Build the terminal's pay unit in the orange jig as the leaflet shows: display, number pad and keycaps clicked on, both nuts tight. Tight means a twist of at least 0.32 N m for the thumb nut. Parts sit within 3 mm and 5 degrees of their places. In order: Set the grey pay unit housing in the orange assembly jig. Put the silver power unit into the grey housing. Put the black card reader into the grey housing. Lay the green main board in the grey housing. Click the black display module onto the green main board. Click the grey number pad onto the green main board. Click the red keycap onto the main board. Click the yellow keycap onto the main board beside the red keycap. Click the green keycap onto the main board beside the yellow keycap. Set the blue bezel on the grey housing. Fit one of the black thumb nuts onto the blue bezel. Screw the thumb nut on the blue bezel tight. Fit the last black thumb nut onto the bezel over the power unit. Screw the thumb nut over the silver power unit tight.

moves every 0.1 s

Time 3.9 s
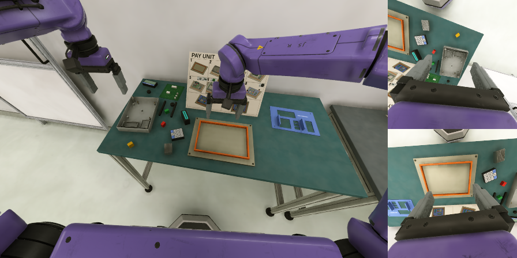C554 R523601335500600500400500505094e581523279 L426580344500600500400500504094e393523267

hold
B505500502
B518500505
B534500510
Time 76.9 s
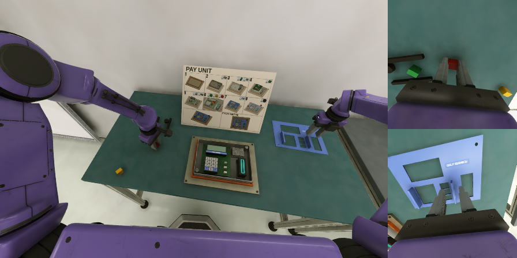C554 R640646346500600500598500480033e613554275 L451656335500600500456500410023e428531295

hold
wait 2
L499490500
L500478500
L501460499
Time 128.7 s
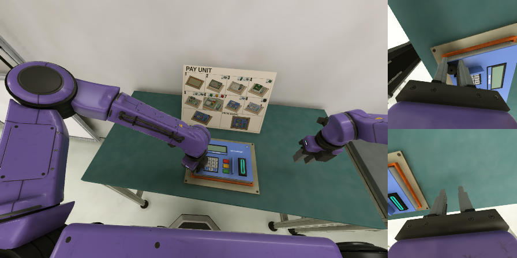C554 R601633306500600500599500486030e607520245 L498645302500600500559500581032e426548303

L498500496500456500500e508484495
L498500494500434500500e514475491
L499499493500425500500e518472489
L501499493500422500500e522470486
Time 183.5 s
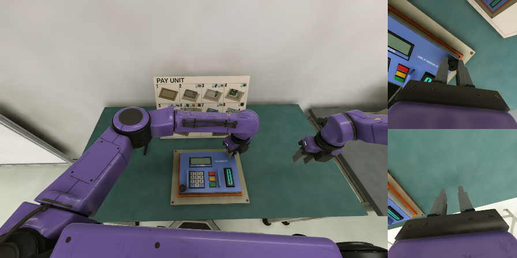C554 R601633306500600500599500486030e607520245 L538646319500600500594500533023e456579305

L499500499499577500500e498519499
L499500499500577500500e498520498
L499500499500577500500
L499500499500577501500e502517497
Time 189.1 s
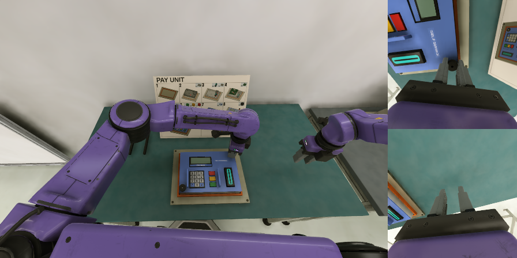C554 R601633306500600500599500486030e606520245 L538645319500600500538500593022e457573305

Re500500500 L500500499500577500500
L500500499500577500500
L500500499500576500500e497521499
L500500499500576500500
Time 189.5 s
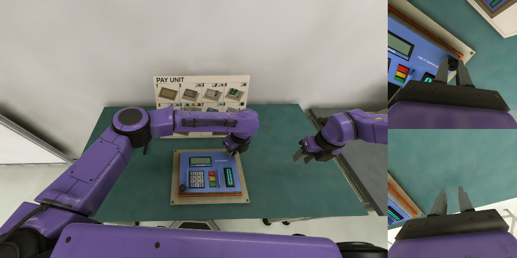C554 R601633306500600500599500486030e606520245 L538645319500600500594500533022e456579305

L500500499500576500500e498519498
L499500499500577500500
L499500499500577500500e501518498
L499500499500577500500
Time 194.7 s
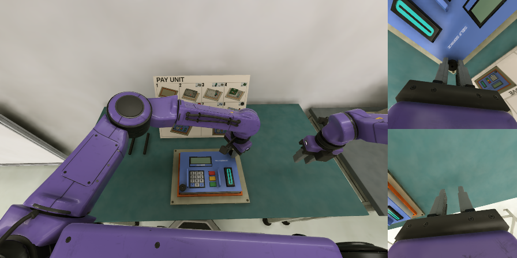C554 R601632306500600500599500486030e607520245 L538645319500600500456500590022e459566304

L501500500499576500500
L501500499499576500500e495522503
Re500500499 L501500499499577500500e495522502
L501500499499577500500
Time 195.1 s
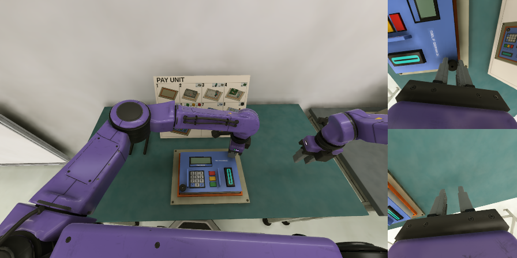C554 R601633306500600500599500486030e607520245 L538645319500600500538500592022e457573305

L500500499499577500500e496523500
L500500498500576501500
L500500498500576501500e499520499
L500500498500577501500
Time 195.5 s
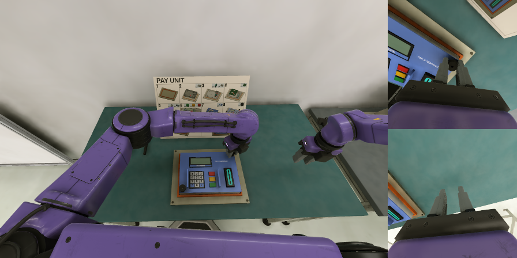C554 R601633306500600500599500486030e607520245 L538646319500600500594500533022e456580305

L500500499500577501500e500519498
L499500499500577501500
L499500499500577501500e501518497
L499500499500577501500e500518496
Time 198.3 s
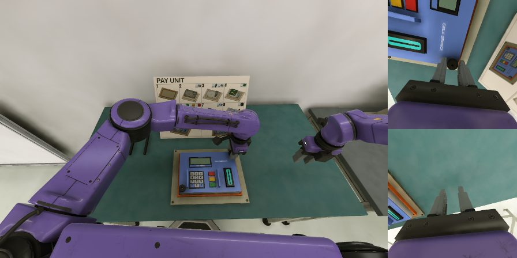C554 R601633306500600500599500486030e607520245 L538646319500600500485500599029e458571305

L499500500500424500500
L499499500500424500500e507476495
L500499500500424500500
L500500500500423500500e508478493
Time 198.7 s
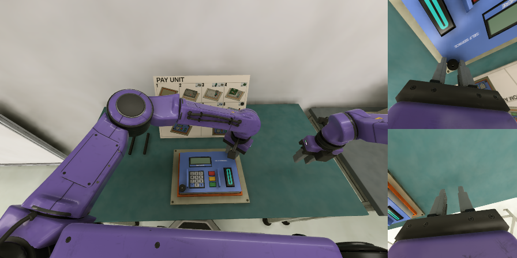C554 R601633306500600500599500486030e606520245 L538645319499600500416499555029e460564304

L500500500500423500500
L500500500500423500500e509481492
L499499500500424500500
L500499500500424499500
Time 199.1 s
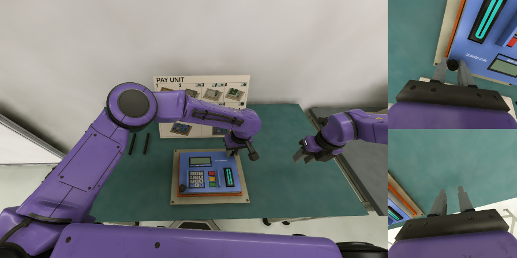C554 R601633306500600500599500486030e606520245 L538645319499600500404499473029e464557301

L499499500500424500500e512479488
L500500500500427500500
L500500500500447500500
L500500500500474500471
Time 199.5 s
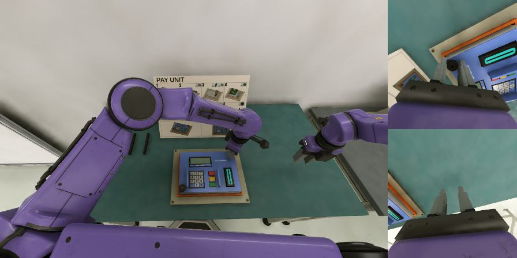C554 R601633306500600500599500486030e606520245 L538645319499600500446499416029e468550297

L499500500500512500500e497505504
L499500500500544500500
L499500500500566500500e485518513
L500500500500575500500
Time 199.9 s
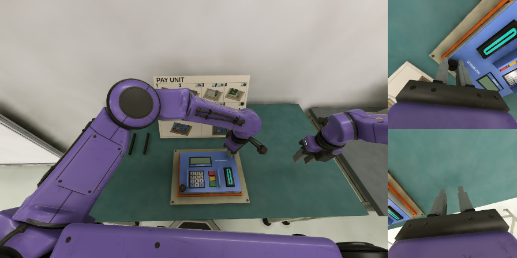C554 R601633306500600500599500486030e606520245 L538645319499600500415499447022e466553299

L500500500500578500500e484524513
L500500500500578500500
L500500500500578500500e487524510
L500500501500578500500
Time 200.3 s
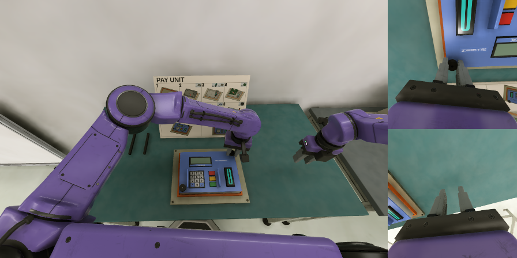C554 R601633306500600500599500486030e606520245 L538645319499600500405499530022e462560302

L500500501499579500500e490523507
L500500500499579500500e491523506
L500500500499579500500e491524505
Re500500500 L500500500499578500500
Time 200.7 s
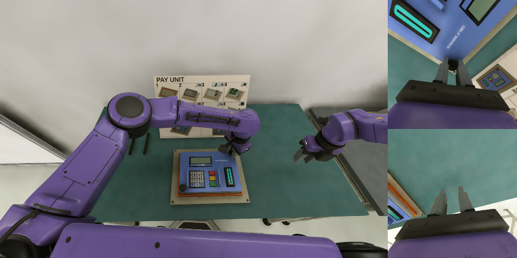C554 R601632306500600500599500486030e606520245 L538645319500600500462500592022e459566304

L500500500499578500500e493524504
L500500499499578500500
L500500499499579500500e497523502
Re500501500 L500500499499579500500
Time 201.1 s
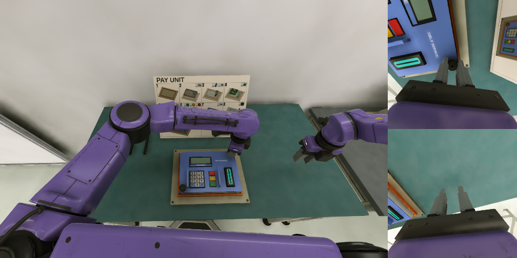C554 R601632306500600500599500486030e606520245 L538645319500600500545500589022e457573305

L500500499500579500500e496524500
L500500499500579501500
L500500499500579501500e499521498
L500500499500579501500
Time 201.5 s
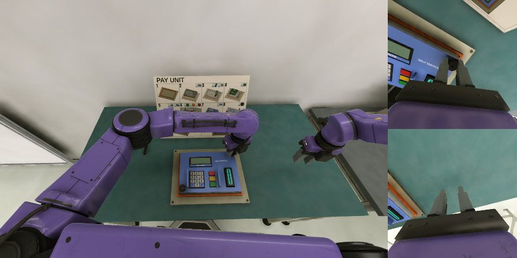C554 R601633306500600500599500486030e607520245 L538646319500600500597500523022e456581305

L499500499500579501500e499521497
L499500499500575501500
L499500499500556501500
hold
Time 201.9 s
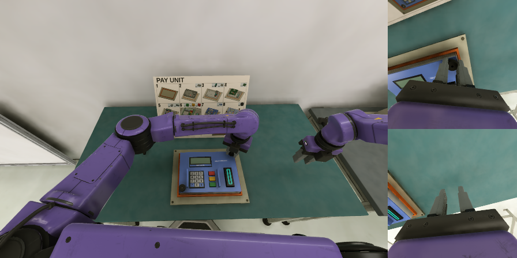C554 R601633306500600500599500486030e606520245 L538646319500600500588500452022e455586305

hold
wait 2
L499500499500503500500
hold
hold
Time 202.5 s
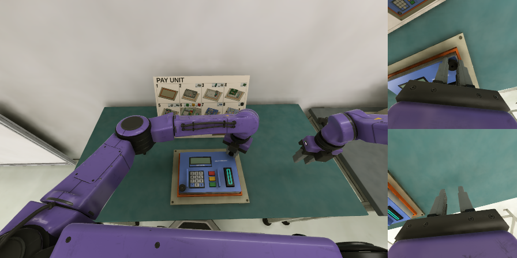C554 R601633306500600500599500486030e606520245 L538646319500600500585500447022e455587305

hold
L499500499500502500510
L499500499500502500507
hold
hold
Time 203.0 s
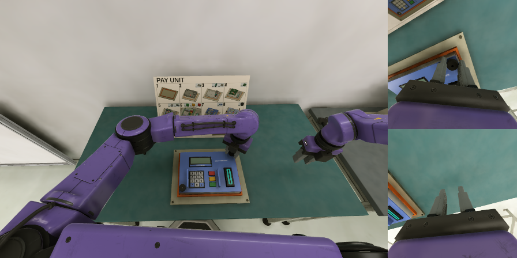C554 R601633306500600500599500486030e607520245 L538646319500600500584500446029e456587305

hold
hold
L499489500
L495479499e495489504
L480470498e479485508
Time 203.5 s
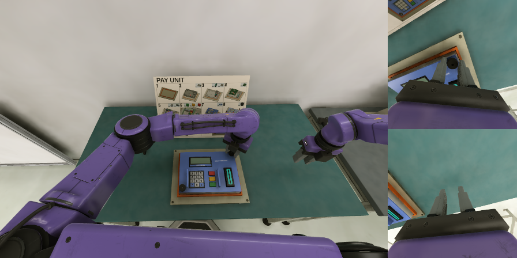C554 R601633306500600500599500486030e606520245 L538643319500600500584500445029e455585305

L462470496500499501500e461486510
L444477495500498500500e443489510
L433486493e434491507
L427494492500497501500e429494502
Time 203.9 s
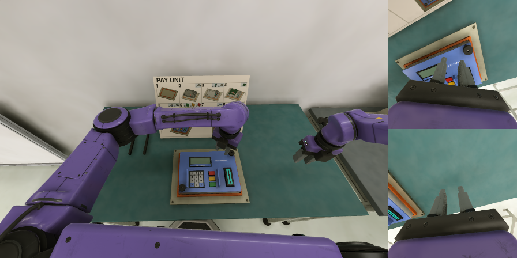C554 R601633306500600500599500486030e606520245 L524635318501600501585500447029e440581308

L425497491e428495496
L425498491499497501500e429496490
L425498492e427499483
L425499492499498501500e428499477
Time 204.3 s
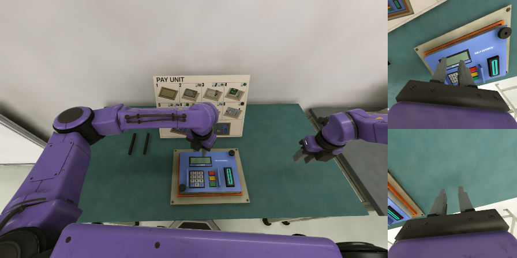C554 R601632306500600500599500486030e606520245 L500634315501600501586500449029e416580306

L424499492499498501500e431498471
L424499491500497501500e432498464
L425498491500497501500e435498458
L425498491499497501500e436496451
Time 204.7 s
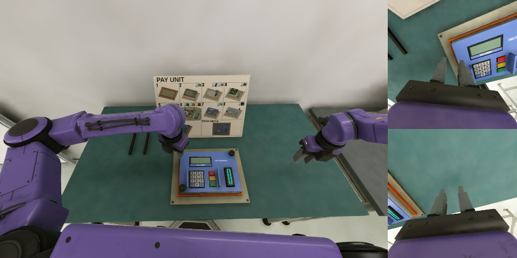C554 R601632306500600500599500486030e607520245 L477633313501600501587500451029e394580295

L425499491499497501500e441497445
L424499492
L425498492500498501500
L424498492500498501500
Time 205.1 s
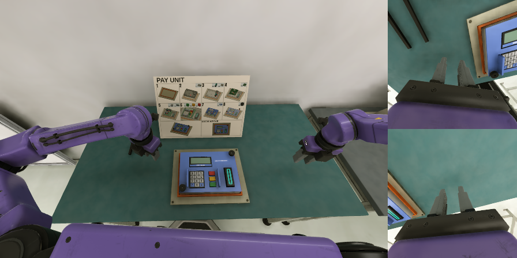C554 R601633306500600500599500486030e607520245 L453633310501600501589500453029e376579276

L425498491500497501500
L426498491
L430499492499497501500
L441499493
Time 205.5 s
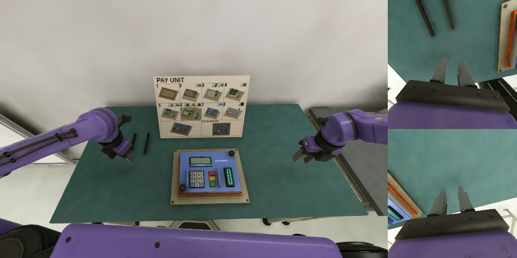C554 R601633306500600500599500486030e607520245 L430632308500600501590500456029e365575254

L454499495
L472499497
hold
hold
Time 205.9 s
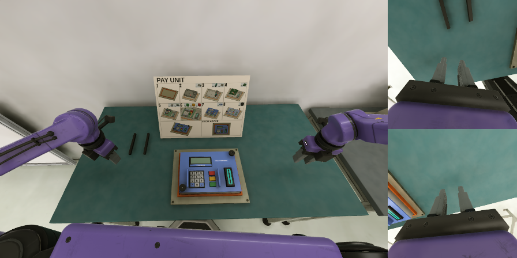C554 R601633306500600500599500486030e607520245 L419632306500600500590500457029e363573243

hold
hold
hold
hold
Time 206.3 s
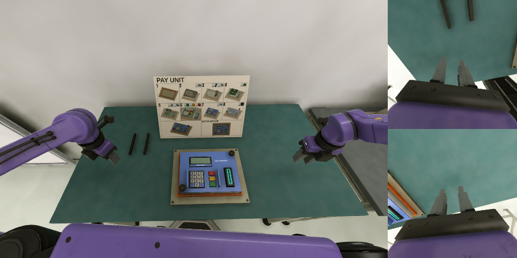C554 R601633306500600500599500486030e607520245 L418632306500600500590500457029e363573243

hold
hold
hold
hold
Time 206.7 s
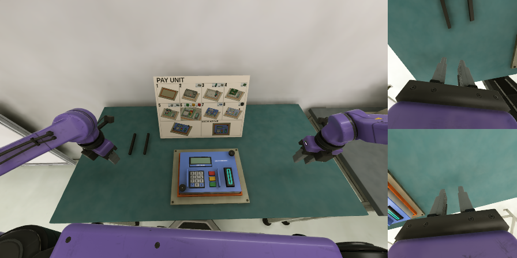C554 R601633306500600500599500486030e607520245 L418632306500600500590500457029e363573243

done
